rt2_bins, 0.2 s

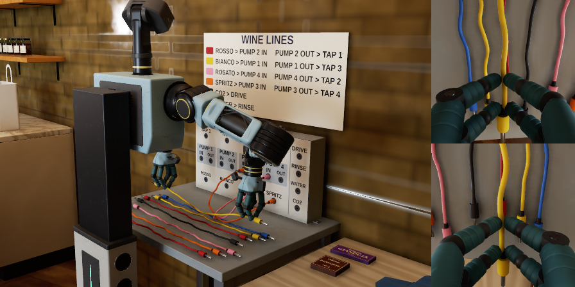R 275 -268 90, -10 0 -100, 100 1 -10, 1, tips 19 -8 132, 19 9 132, -19 10 131, -19 -9 131. L 278 197 89, -6 0 -100, -100 3 6, 1, tips 19 7 132, 19 -10 132, -19 -10 131, -19 10 131. Base. Camera -872 -1325 663, 67 71 -21, 73 -68 1

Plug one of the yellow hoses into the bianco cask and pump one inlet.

0 124 149 141 127 128 151 255 128 128 128 128 128 128 128 128 128 128 128 128 127 125 141 129 127 103 255 128 128 128 128 128 128 128 128 128 128 128 129 128 128 128
